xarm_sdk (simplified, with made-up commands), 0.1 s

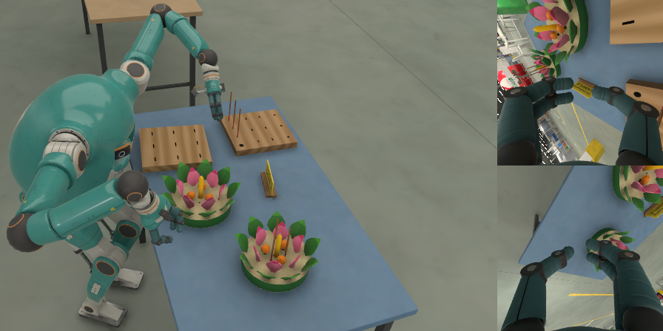R 462 -403 1011, 27 30 -91, 22 90 37, 17, tips 0 -18 146, 12 16 146, -12 17 146. L 423 221 945, 38 -64 -67, -8 70 -71, 24, tips 0 25 130, 12 -17 131, -12 -16 131. Base. Camera 783 -1255 2024, -12 75 -65, 97 22 8
right.set_servo_cartesian([462.3, -402.5, 1011.2, 158.1, 10.2, 162.0])
right.set_gripper_position(116)
right.move_thumb(0.0, -17.8, 145.9)
right.move_index(11.5, 16.3, 146.4)
right.move_middle(-11.5, 16.8, 146.2)
left.set_servo_cartesian([423.1, 220.6, 945.1, -133.1, 12.3, -160.6])
left.set_gripper_position(162)
left.move_thumb(0.0, 24.6, 129.6)
left.move_index(11.5, -16.6, 130.5)
left.move_middle(-11.5, -16.5, 130.6)
base.move(0.0, 0.0, 0.0)

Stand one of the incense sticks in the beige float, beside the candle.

right.set_servo_cartesian([462.4, -402.4, 1011.2, 158.2, 10.2, 162.0])
right.set_gripper_position(117)
right.move_thumb(0.0, -17.0, 145.9)
right.move_middle(-11.5, 16.9, 146.2)
left.set_servo_cartesian([422.4, 266.0, 951.5, -125.0, -1.0, -148.6])
left.set_gripper_position(120)
left.move_thumb(0.0, 18.4, 129.6)
left.move_index(11.5, -16.5, 130.2)
left.move_middle(-11.5, -15.7, 130.6)
base.move(-0.1, 0.0, 0.0)
